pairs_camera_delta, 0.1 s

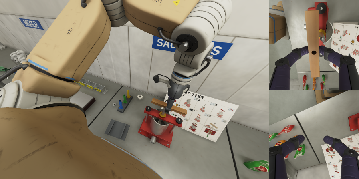R 409 278 186, 0 70 71, -64 -54 54, 40, tips 0 -29 146, 0 28 146. L 148 72 398, 0 70 71, 43 -64 63, 16, tips 0 16 145, 0 -17 146. Base. Head 40 45. Camera 730, 0 -70 -71

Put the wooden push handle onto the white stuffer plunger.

R: position x=+0 y=+0 z=+0 grip=+1 thumb thumb_x=+0 thumb_y=+0 thumb_z=+0 index index_x=+0 index_y=+0 index_z=+0 | L: position x=+5 y=-11 z=+19 rotation rx=-0.5 ry=+1.0 rz=-1.0 grip=-14 thumb thumb_x=+0 thumb_y=-14 thumb_z=-6 index index_x=+0 index_y=+20 index_z=-9 | base forward=+0 left=+0 turn_left=+0.0 | head pan=+0.0 tilt=+0.1
